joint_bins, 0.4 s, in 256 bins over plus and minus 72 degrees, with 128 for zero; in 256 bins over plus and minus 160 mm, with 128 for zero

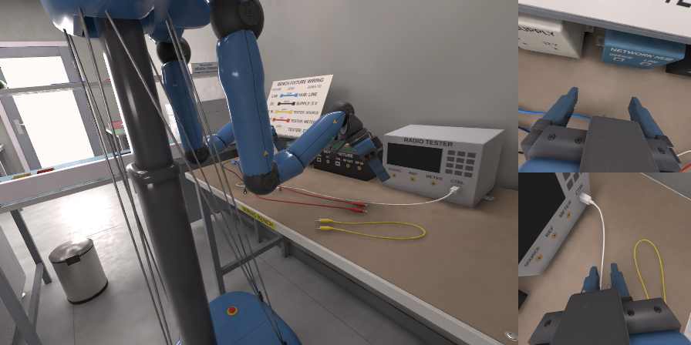R joints 4 -4 122 -29 -100 34, 438 -351 101, 21 -50 -84, -77 -62 17, 24. L joints 1 -4 123 1 -95 -1, 477 220 88, 41 0 -91, 0 -100 0, 94. Torso joints 732. Base. Camera -254 -742 403, 52 79 -33, 81 -58 -11

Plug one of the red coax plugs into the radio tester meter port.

126 119 133 144 122 160 64 128 128 128 128 128 128 255 128 128 128 128
